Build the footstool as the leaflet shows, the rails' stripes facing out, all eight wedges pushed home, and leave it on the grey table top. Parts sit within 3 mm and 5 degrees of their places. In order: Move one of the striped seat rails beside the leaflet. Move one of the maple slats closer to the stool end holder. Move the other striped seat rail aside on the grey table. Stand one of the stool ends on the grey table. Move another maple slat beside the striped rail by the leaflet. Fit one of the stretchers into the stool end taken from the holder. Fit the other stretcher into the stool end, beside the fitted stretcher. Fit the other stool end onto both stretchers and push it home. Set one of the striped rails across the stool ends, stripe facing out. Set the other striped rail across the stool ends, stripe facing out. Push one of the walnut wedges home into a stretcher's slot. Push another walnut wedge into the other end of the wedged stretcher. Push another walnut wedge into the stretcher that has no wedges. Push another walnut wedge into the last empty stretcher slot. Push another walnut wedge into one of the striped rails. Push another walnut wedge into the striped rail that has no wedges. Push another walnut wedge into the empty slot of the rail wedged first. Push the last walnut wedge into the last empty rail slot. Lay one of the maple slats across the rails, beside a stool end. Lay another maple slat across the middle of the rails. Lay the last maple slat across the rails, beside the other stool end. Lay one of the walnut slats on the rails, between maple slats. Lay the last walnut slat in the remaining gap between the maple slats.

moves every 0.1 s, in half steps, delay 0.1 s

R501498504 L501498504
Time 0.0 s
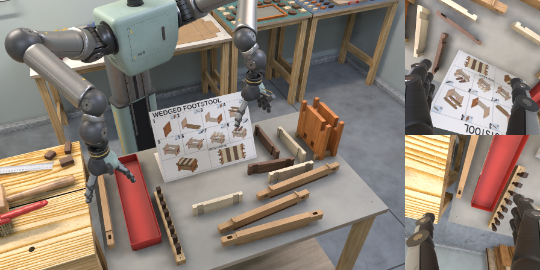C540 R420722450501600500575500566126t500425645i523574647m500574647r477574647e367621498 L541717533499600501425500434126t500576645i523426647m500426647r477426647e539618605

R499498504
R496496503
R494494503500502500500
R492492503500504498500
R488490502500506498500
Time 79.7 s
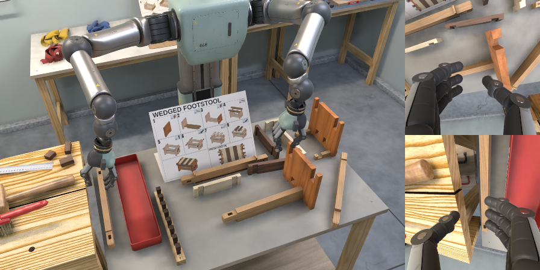C540 R401742473473595484591530529042t500469645i523528647m500529647r477529647e387649545 L570725499491600500600509499033t500526645i523476646m500476646r477476646e597635570

R502556502
R502560502
R500552502500498500500
R501540504e509522491
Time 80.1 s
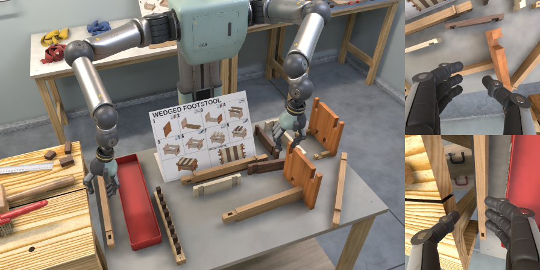C540 R401754473474595485591530529042t500469645i523528647m500529647r477529647e389653543 L570725499491600500600509499033t500526645i523476646m500476646r477476646e597635570

R501522504e507516493
Re505506495
hold
hold
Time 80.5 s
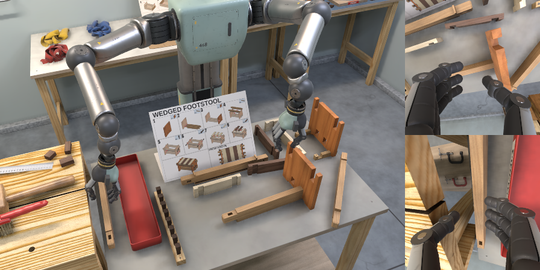C540 R401760473474595484591530529042t500469645i523528647m500529647r477529647e389656542 L570725499491600500600509499033t500526645i523476646m500476646r477476646e597634570

R501524504500500498500t500502500i500497500m500498500r500498500
R501550506t500506500i500495500m500495500r500495500e505534495 Le493504495
R499554506498500500500t500501500i500499500m500499500r500499500
R499546504t500509498i500495499m500496499r500495499
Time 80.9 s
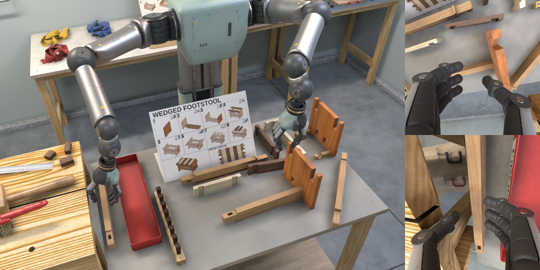C540 R401765473475596484591529530039t500471645i523526647m500527647r477527647e390660541 L570725500491600500600509499033t500526645i523476646m500476646r477476646e597635570

R503530504498500498500t500502500i500498500m500498500r500498500
R503518504t500505499i500497499m500498500r500498500
R501508504t500513496i500492498m500493498r500493498
R501504504t500501500i500498500m500499500r500499500
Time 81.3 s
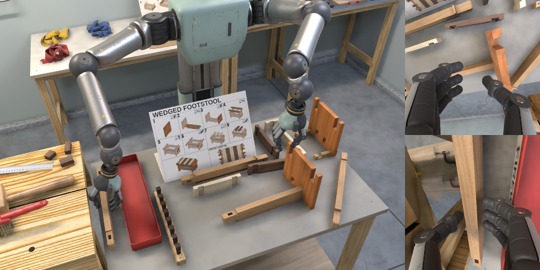C540 R400773473475595484591529529031t500475645i523523647m500525647r477524647e391663541 L570725499491600500600509499033t500526645i523476646m500476646r477476646e597635570

Ri500497501m500497501r500497501
Ri500502501m500497501r500497501
hold
Rm500495500r500494500
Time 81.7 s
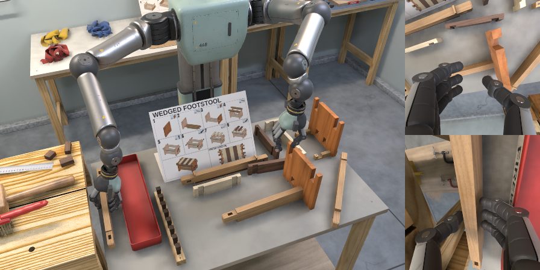C540 R400774473475595484591529529026t500478644i523520647m500521647r477520647e391664541 L570725499491600500600509499033t500526645i523476646m500476646r477476646e597635570

R502496502m500495500r500495500
Rt500508498i500494499m500496499r500496499
Rt500520492i500488496m500491496r500491496
Rt500530485i500483493m500486493r500486493
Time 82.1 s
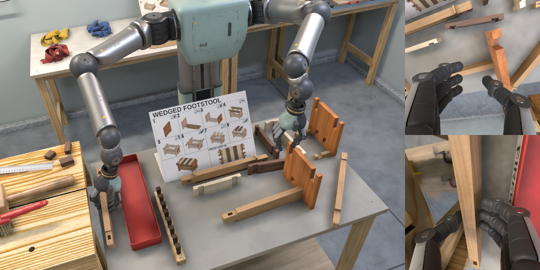C540 R401774473475595484591529529022t500477645i523521647m500517647r477516647e391664541 L570725499491600500600509499033t500526645i523476646m500476646r477476646e597635570

Rt500528486m500484493r500484493
Rt500527487i500484495m500482493r500482493
hold
Ri500484494
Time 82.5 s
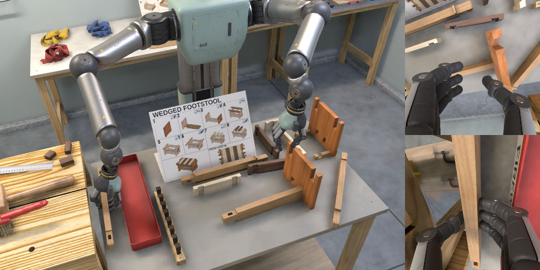C540 R400774473475596484591529529017t500482643i523517646m500517646r477516646e391664541 L570725499491600500600509499033t500526645i523476646m500476646r477476646e597635570

hold
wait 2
R498498502
hold
hold
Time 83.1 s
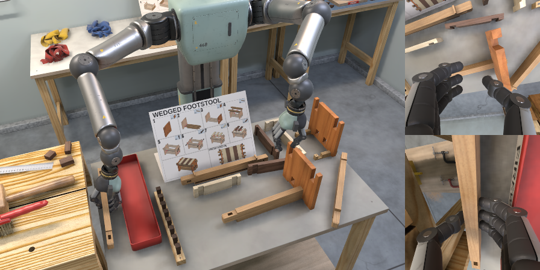C540 R400774473475596484591528529017t500482643i523517646m500517646r477516646e391664541 L570725499491600500600509499033t500526645i523476646m500476646r477476646e597635570

hold
R507466505 L521494503496528511500t500496499i500503500m500503500r500502500
R517436505 L538492500493556519500t500494499i500504500m500504500r500504500
R552420506 L547492503488568524500i500504500m500504500
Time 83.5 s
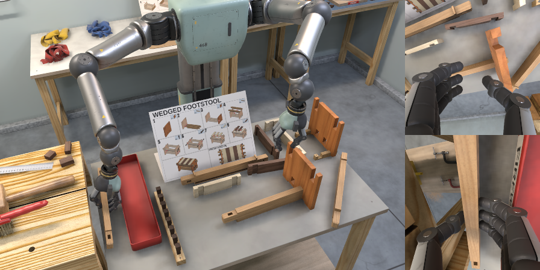C540 R400772473475596484591529529016t500482643i523517646m500516646r477516646e390663541 L571725499488599500599512491032t500525645i523476646m500476646r477476646e599634571

R585420511500496502500 L543494503486568525500t500496500i500504500m500504500r500504500
R607430509503484504500e543470465 L539496502483566523500t500498500i500501500m500501500r500501500
R615446508507474503500 L534498499479564523500t500491497i500505499m500505499r500504499
R619458508509468503500 L532504499475564524500t500500501i500501500m500502500r500501500
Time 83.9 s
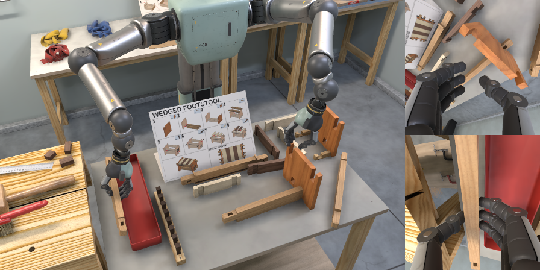C540 R416756475475595483589529534016t500482643i523517646m500516646r477516646e392657539 L579724499471596500578524442022t500520644i523481646m500480646r477481646e605635574

R625468511509462503500 L533512501473562524500t500496499i500502500m500502500r500502500
R625476511508456501500e574474458 L527524504475554522500t500503502i500499501m500499501r500500501
R625484511510452500500e585470458 L519532505476544518500
R629488510510448498500t500525488i500483493r500482492e585478462 L509524505485528510500
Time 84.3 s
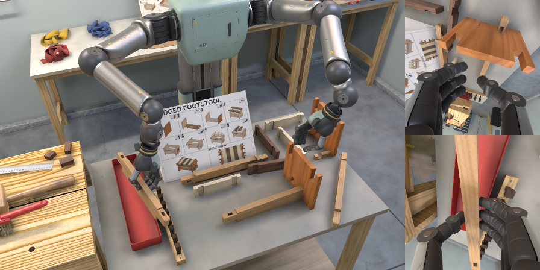C540 R443750476479596482576528559016t500482643i523517646m500516646r477516646e405652530 L586727498454589501540521411017t500517644i523482646m500482646r477482646e609638576

R627496510510446498500e584494467 L503508504t500502500
R625502511510444496500e584500470
R625510511509442494500e581502477
R621514511507442495500
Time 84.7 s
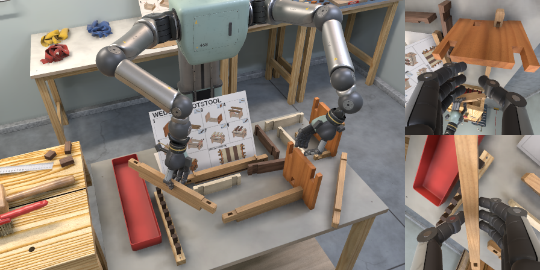C540 R471750477487598482545522586016t500482643i523517646m500516646r477516646e422649523 L587730498450587501527517405020t500519645i523482647m500482647r477482647e609641575

R624516513505442495500
R624522513505444493500
R622528515503446491500
R616532516501450492500
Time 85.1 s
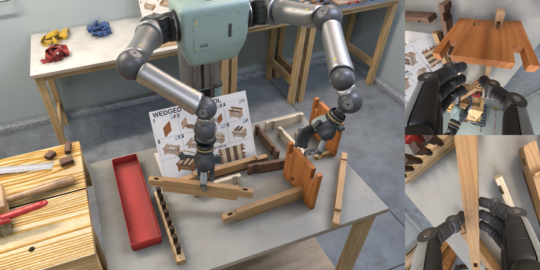C540 R498754479499599484505516599016t500482643i523517646m500516646r477516646e439652520 L587730498450587501528517405021t500520645i523482647m500482647r477482647e609641575

R612536517501454492500
R602540518501462492500
R590542520499470492500
R568540518497480496500
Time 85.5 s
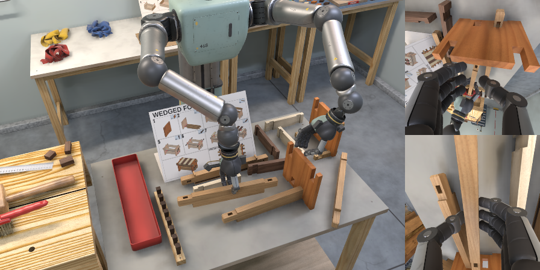C540 R523763482509599487472516595016t500482643i523517646m500516646r477516646e456658519 L587730498450587501528517405021t500520645i523482647m500482647r477482647e609641576

R543538514498488498500
R518522509
R503506506500498498500
hold
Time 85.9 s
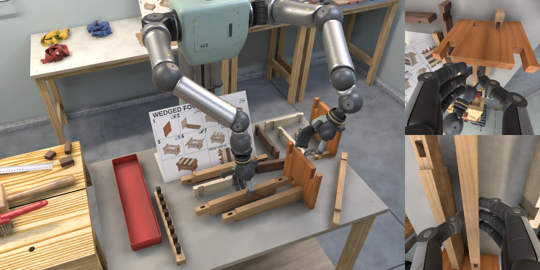C540 R534771484513598487462517591016t500482643i523517646m500516646r477516646e465664520 L587730498450587501528517405021t500520645i523482647m500482647r477482647e609641576

hold
Rt500524489
hold
R498496500
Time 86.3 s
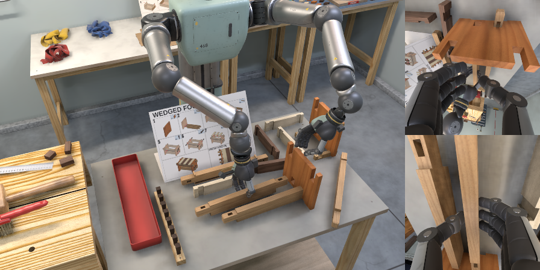C540 R534771484513598487462517591016t500482643i523517646m500516646r477516646e465664520 L587730498450587501528517405021t500520645i523482647m500482647r477482647e609641576

R496496501 L497498505
hold
hold
hold
L503518506
